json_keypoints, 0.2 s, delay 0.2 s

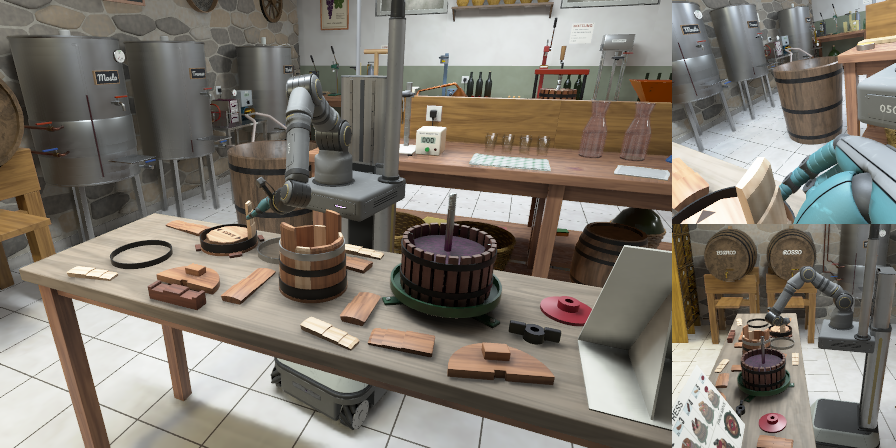R 424 -23 98, 38 -72 -58, -89 -46 -1, 18, tips 13 18 104, 13 60 105, 5 38 53. Base. Camera 1219 855 514, -75 -55 -36, -59 81 0
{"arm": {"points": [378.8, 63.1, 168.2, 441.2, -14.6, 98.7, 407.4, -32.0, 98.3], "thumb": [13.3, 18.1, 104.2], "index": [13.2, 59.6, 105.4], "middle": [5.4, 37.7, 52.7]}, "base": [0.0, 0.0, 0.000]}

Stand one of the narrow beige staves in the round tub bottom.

{"arm": {"points": [378.8, 62.7, 161.9, 434.5, -18.4, 92.3, 414.3, -28.8, 92.0], "thumb": [14.0, 30.0, 101.7], "index": [14.1, 46.7, 102.2], "middle": [5.4, 37.7, 52.6]}}
